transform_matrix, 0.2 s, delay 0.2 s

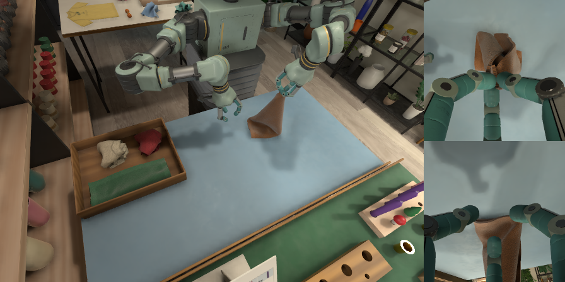R 405 -166 110, 8 30 -95, -58 79 20, 40, tips 0 -28 147, 24 14 147, -24 14 147. L 481 9 245, -29 0 -96, -20 98 6, 1, tips 0 11 145, 7 -2 143, -3 -5 142. Base. Camera 914 -519 742, -52 29 -81, 41 91 6
right matrix: -0.812 -0.578 0.080 0.405 -0.533 0.790 0.301 -0.166 -0.237 0.202 -0.950 0.110; gripper: 0.040; thumb: 0.000 -0.028 0.147; index: 0.024 0.014 0.147; middle: -0.024 0.014 0.147
left matrix: -0.935 -0.200 -0.292 0.481 -0.209 0.978 0.000 0.009 0.285 0.061 -0.956 0.245; gripper: 0.001; thumb: 0.000 0.011 0.145; index: 0.007 -0.002 0.143; middle: -0.003 -0.005 0.142
base: 0.000 0.000 0.000

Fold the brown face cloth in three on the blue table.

right matrix: -0.744 -0.653 0.144 0.396 -0.608 0.750 0.259 -0.141 -0.277 0.105 -0.955 0.109; gripper: 0.054; thumb: 0.000 -0.035 0.147; index: 0.030 0.018 0.147; middle: -0.030 0.018 0.147
left matrix: -0.935 -0.201 -0.292 0.481 -0.210 0.978 -0.001 0.009 0.286 0.061 -0.956 0.245; gripper: 0.000; thumb: 0.000 0.000 0.138; index: -0.007 0.004 0.134; middle: 0.007 0.004 0.134
